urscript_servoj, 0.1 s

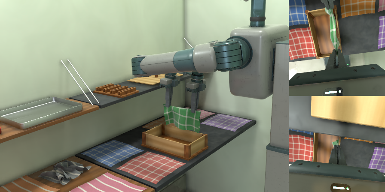R joints 79 24 -92 104 -108 85 -99, 588 -62 222, 10 0 -99, -1 -100 0, 3. L joints 80 7 -100 120 71 -88 115, 414 -62 221, 10 0 -99, 0 -100 0, 9. Torso joints 815. Base. Camera -551 1476 816, 63 -73 -27, -77 -64 -4
servoj([1.3728, 0.4243, -1.5996, 1.8123, -1.8805, 1.4915, -1.7281]) # right
rq_move(250) # right
servoj([1.4045, 0.1167, -1.7368, 2.0915, 1.2386, -1.5360, 2.0009]) # left
rq_move(237) # left
set_torso([0.815])
set_base([0.000, 0.000, 0.0000])

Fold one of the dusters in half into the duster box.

servoj([1.3728, 0.4248, -1.5998, 1.8127, -1.8822, 1.4912, -1.7282]) # right
rq_move(251) # right
servoj([1.4046, 0.1163, -1.7364, 2.0912, 1.2396, -1.5358, 2.0012]) # left
rq_move(247) # left
